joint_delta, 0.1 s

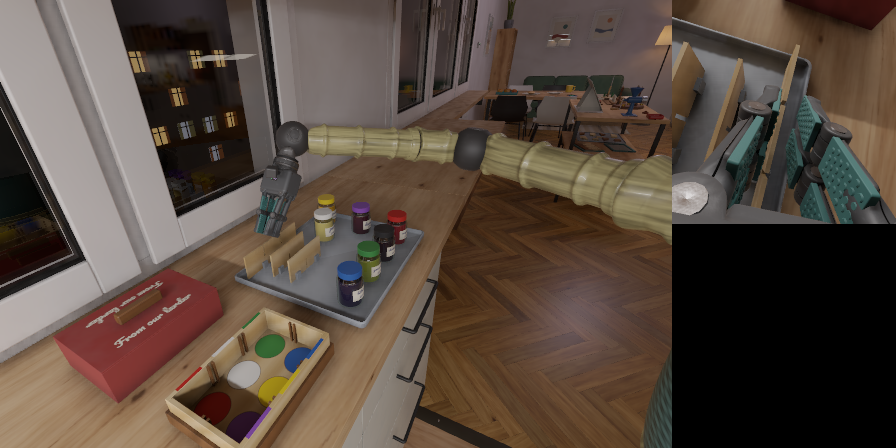R joints 88 51 99 81 115 74 -51, 886 -262 996, 11 58 -81, 98 -19 0, 17. Torso joints 582. Base. Camera 486 338 1363, 31 -83 -46, -94 -32 -4

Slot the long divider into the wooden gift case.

R477501510505488490497498 B500500500
